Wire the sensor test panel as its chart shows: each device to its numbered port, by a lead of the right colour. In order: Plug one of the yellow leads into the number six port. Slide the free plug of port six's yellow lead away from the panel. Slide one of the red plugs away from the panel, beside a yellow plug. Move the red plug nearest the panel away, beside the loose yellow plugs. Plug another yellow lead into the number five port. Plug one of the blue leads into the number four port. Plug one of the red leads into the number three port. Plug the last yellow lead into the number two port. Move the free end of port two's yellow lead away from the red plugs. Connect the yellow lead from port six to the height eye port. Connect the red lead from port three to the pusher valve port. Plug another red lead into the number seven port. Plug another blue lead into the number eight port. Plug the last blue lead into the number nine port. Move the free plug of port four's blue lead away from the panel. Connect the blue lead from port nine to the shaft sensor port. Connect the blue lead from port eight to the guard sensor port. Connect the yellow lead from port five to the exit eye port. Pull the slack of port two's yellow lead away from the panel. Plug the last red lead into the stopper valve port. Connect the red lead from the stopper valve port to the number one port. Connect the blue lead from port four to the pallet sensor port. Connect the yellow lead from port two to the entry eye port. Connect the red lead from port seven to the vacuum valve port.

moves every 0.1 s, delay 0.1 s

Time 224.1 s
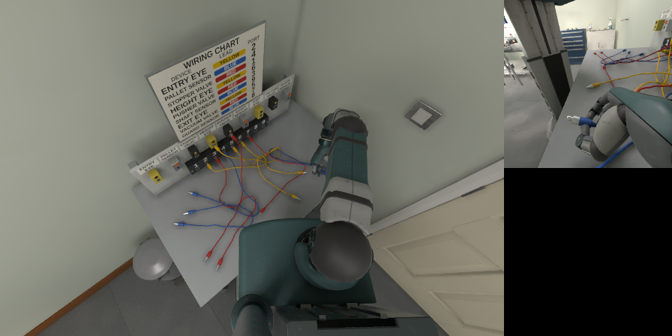C562 R588726361540573444410518460004t518533607i518558608m506545563e572626342

R511485524513522478500
R509485524512523479500
R507486523512525480500t500506497i501493496
R504486523511527481500t500504497
R501486523511528483500i501494497
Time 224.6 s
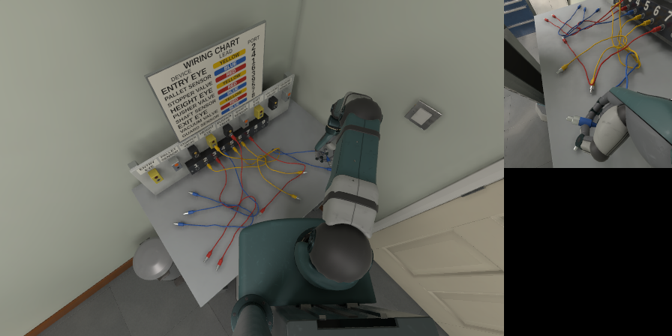C562 R592719372544568441416555502004t518533607i518558608m506545563e573610343

R498486522510528484500t500506497i501493496
R497486521510529486500i502492496
R494486520511530487500t501508496i502491495
R489487518511531489500i502490495
R484488515510532490500t501510495i502489494
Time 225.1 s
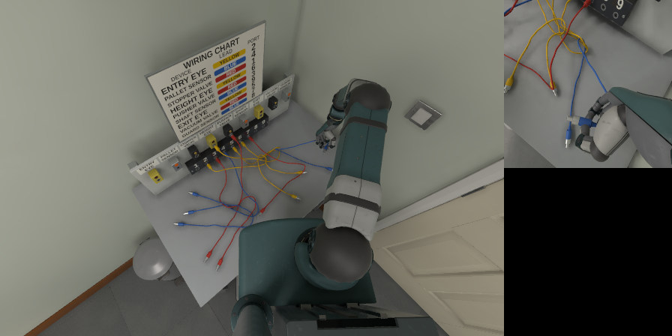C562 R590712384529569434450570551003t519533607i519558608m506545563e571598342

R481489513510532492500
R478490512511532494500
R477490511511533495500
R475492511511533497500
R472494511511532499500
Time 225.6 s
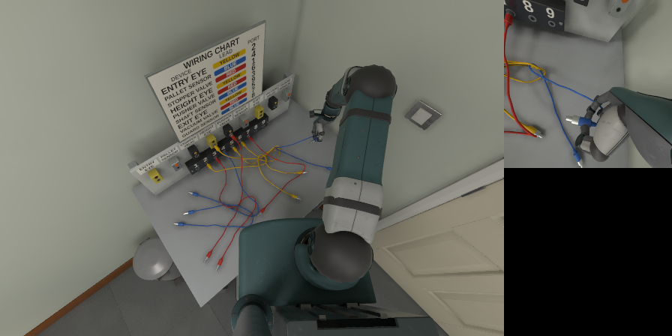C562 R578706392500580440500560580003t519533607i521557608m506545563e566584339

R468497510511533501500
R464500508510533503500
R460503507510533505500
R457506507509533506500
R456508507508531508500
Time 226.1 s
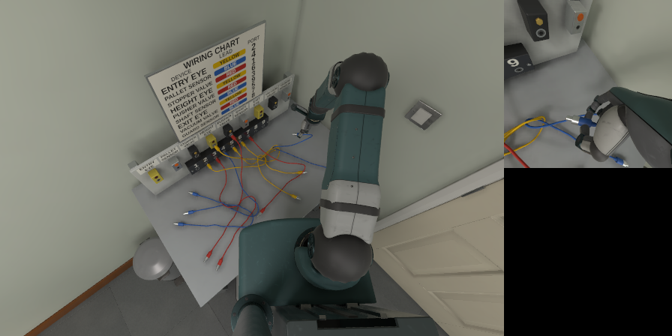C562 R557706398465589470551545573003t519533607i521557608m506545563e557577338

R457511507508529509500
R459514506506526509500
R461516505504522509500
R463520504502517508500t502510494
R465522505501513506500
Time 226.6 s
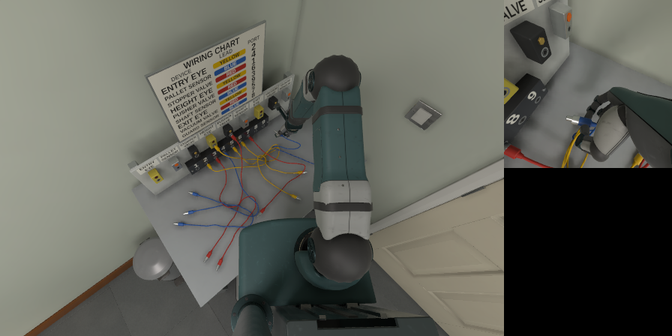C562 R534713403444583501573549547003t519533607i521557608m506545563e545579340

R468522505500510505500
R472520506500507504500
R477517508500504503500
R482514509
R486510509t501508496i499491495
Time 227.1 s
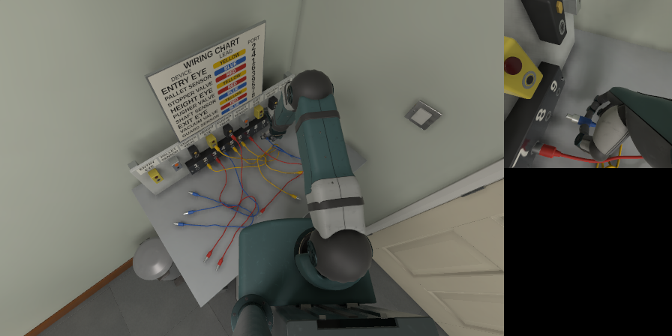C562 R520723406439579509575554537003t520533607i521557608m506545563e536590343

R490507508t501509495i499490495
R495504504501499500500t500506497i499493497
Rt499504498i500496498
R500500500
hold
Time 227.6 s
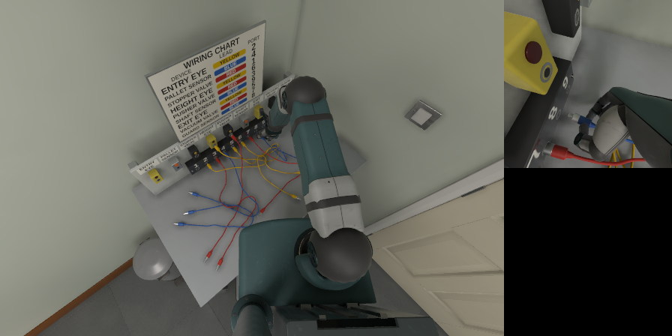C562 R515726409438578509575555538003t521533607i518557608m506545563e534595344

hold
hold
R500499500501500500500
R499499502504496500500
R497499504508493499500
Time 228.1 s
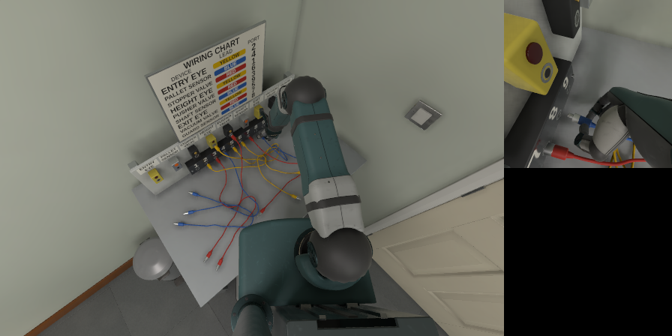C562 R515726409438578510574554539003t521533607i518558608m506545563e534595344

R496499505510492498500
R496499505509492498500
R495500506
R495500506502499500500
R496500505
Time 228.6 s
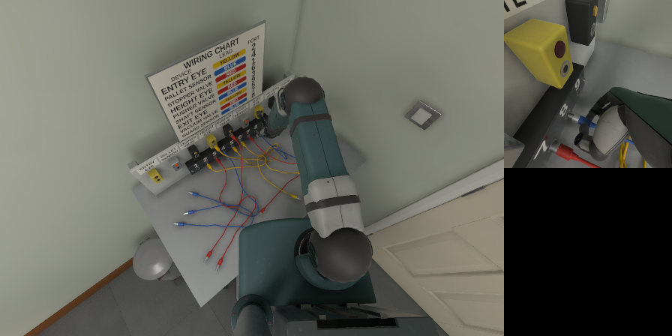C562 R513726412439578512570546554003t521533607i518558608m506545563e533596344

R496500505
Rt499505497i501494497
R499500502500500500500t500506497i502493496
R499499502i502492496
Rt501507497i502491496
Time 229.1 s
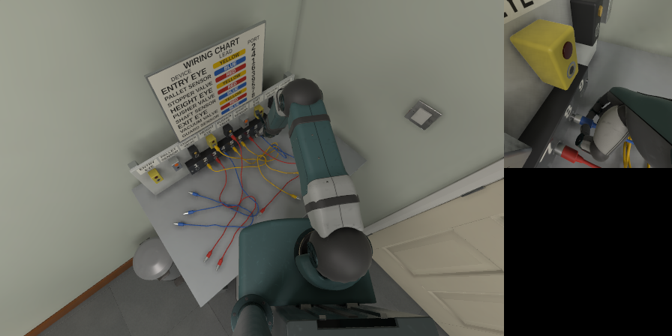C562 R512726414439578513570546554003t519534606i519558608m506545563e532597344

Rt501508496i501490495
Rt501509496
hold
Ri502489494
R499500503t502515492i504484491m500500501
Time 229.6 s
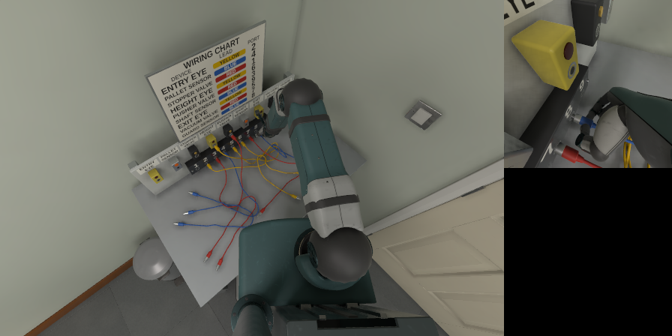C562 R512726414438578513570547554003t519534606i518557608m506545563e532597345

R497500505t502519489i504481488
R495499507t502520489
R493499508500500500500m500500499
R492499509i504481488
R492499511500500500500
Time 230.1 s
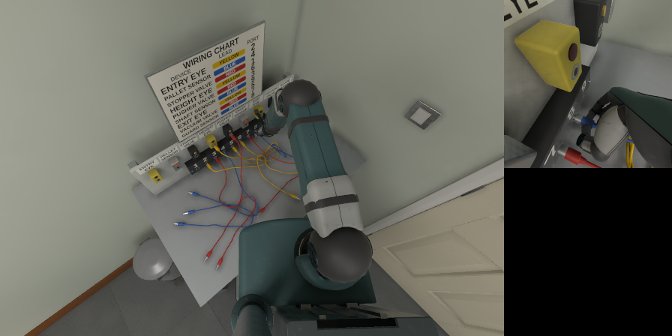C562 R510726415438578513570547554002t518535605i519557608m506545563e531598345

hold
R495499507
R495499507
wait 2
R497499504t503512494i503486493
R499499502t501503499i501496499
R499499501t500498500i500501500
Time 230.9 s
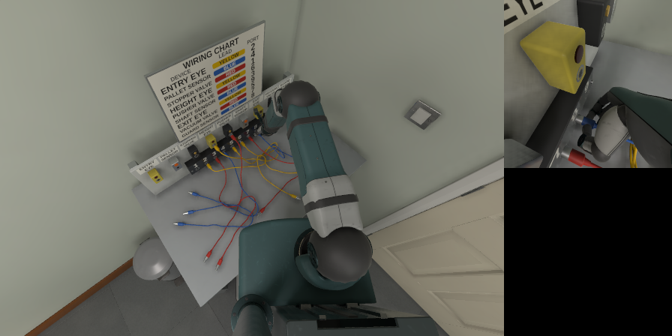C562 R509726416438577513570548553002t516535605i518558608m506545562e531599345

Rt500496500i500503499
Rt500493501i499507499m500500501
Rt500492502i499507499m500499505
Rt501497501m500498507
R502500500i500502500m500498508
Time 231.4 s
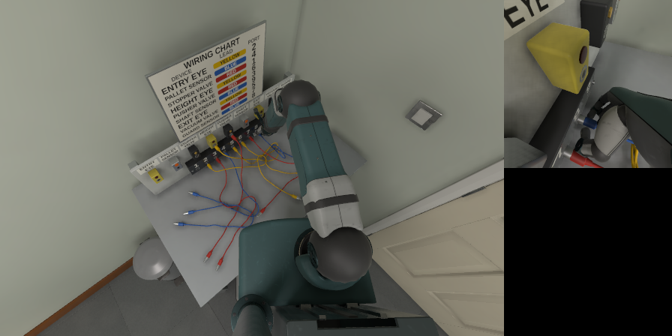C562 R510726416438578513570547554012t516528606i517565608m506545564e531598344

R503497500500501500500t501498500i500503500m500500506
R505492500i500502500m500501504
R507484497500501500500
R509478494500501500500
R505475486501500500500m500500501
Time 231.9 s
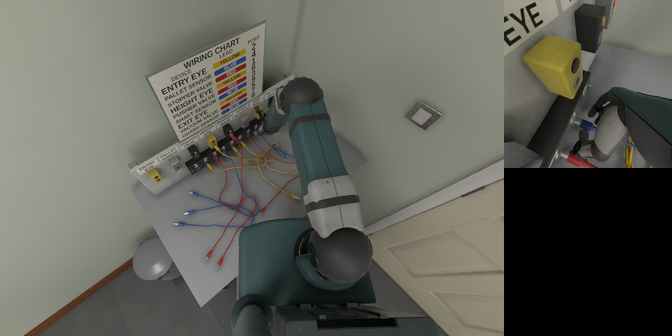C562 R512722415438578513571547553017t517525607i517569608m506544573e532594344

R497472477502497499500
R485471468503493499500
R475471461505490499500
R467472457506487499500
R463475454506486499500
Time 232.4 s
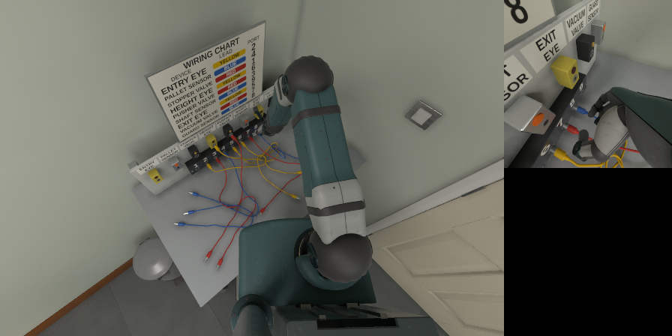C562 R508707402438578512566543561017t517524607i517569608m506544574e530577337

R460478452506485499500
R458482451506484499500
R457486450506483499500
R456491449507482499500
R455495448507481500500
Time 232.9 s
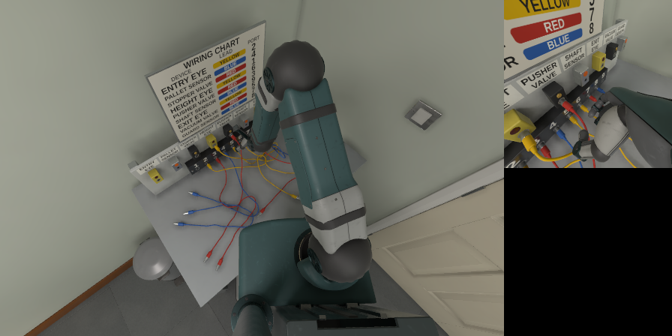C562 R489696376438578504547533582017t517524607i517569608m506544574e520563325

R455497447507481500500
R455500447507480501500
R456503447508480501500
R456507447507480502500
R456510448507480502500
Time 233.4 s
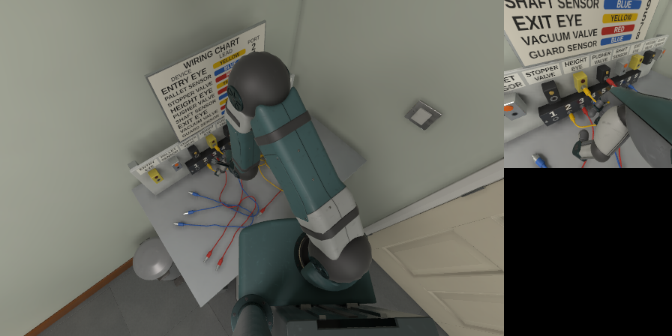C562 R467695349438578493514520597017t517524607i517569608m506544574e504563316

R457515448507480502500
R459521450507480502500
R461527452506481503500
R463533454506483503500
R465537456506483503500
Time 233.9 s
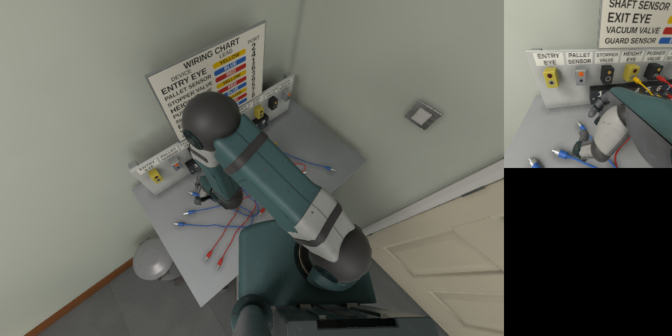C562 R446704323441578481478507597017t517524607i517569608m506544574e484575306

R466539458505484503500
R471539463504487503500
R477537470504490503500
R484532480503493502500
R491526488501496501500
